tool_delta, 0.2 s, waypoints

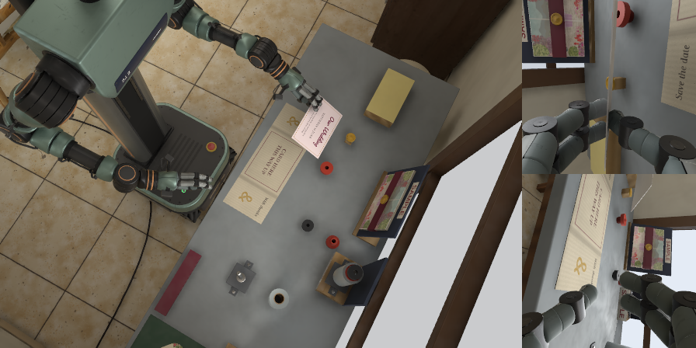R -157 1323 357, 94 34 1, 34 -94 1, 20, tips 0 -19 145, 12 18 147, -12 18 147. L 181 1308 614, 72 50 -49, -41 87 29, 0, tips 0 6 144, 12 -7 145, -12 -7 145. Base. Camera 2189, 1 96 28, 100 -1 0

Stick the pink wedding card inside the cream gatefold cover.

R500500500500500500501t500499500i500500500m500500500 L517504497500501500500t500484490i500512495m500513494 B500500500
